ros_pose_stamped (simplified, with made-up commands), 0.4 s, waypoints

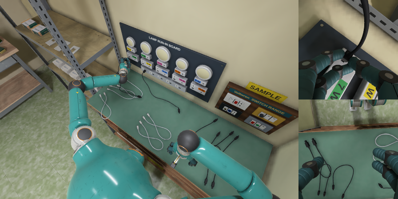R 284 -178 283, 0 0 -100, 0 100 0, 80, tips 0 -49 146, 12 47 146, -12 47 146. L 690 556 208, 80 59 -15, -21 50 84, 0, tips 0 8 144, 12 -14 147, -12 3 143. Base. Camera 96 -203 1024, 40 38 -83, 61 -79 -7
right_pose: {position: {x: 0.2840, y: -0.1784, z: 0.2825}, orientation: {x: 0.000, y: 1.000, z: 0.000, w: 0.002}}
right_gripper: {position: 0.0797}
right_thumb: {thumb_x: 0.0000, thumb_y: -0.0493, thumb_z: 0.1458}
right_index: {index_x: 0.0115, index_y: 0.0475, index_z: 0.1464}
right_middle: {middle_x: -0.0115, middle_y: 0.0475, middle_z: 0.1464}
left_pose: {position: {x: 0.6895, y: 0.5562, z: 0.2079}, orientation: {x: 0.142, y: 0.746, z: 0.478, w: 0.442}}
left_gripper: {position: 0.0000}
left_thumb: {thumb_x: 0.0000, thumb_y: 0.0081, thumb_z: 0.1435}
left_index: {index_x: 0.0115, index_y: -0.0136, index_z: 0.1470}
left_middle: {middle_x: -0.0115, middle_y: 0.0028, middle_z: 0.1431}
base: {forward: 0.0000, left: 0.0000, turn_left: 0.000}

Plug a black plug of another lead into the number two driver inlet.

right_pose: {position: {x: 0.2839, y: -0.1784, z: 0.2826}, orientation: {x: 0.000, y: 1.000, z: 0.000, w: 0.002}}
right_gripper: {position: 0.0800}
right_thumb: {thumb_x: 0.0000, thumb_y: -0.0494, thumb_z: 0.1458}
right_index: {index_x: 0.0115, index_y: 0.0482, index_z: 0.1464}
right_middle: {middle_x: -0.0115, middle_y: 0.0482, middle_z: 0.1464}
left_pose: {position: {x: 0.6945, y: 0.5566, z: 0.2089}, orientation: {x: 0.142, y: 0.746, z: 0.477, w: 0.442}}
left_thumb: {thumb_x: 0.0000, thumb_y: -0.0090, thumb_z: 0.1340}
left_index: {index_x: 0.0115, index_y: 0.0055, index_z: 0.1389}
left_middle: {middle_x: -0.0115, middle_y: 0.0116, middle_z: 0.1382}
base: {forward: 0.0000, left: -0.0001, turn_left: 0.000}
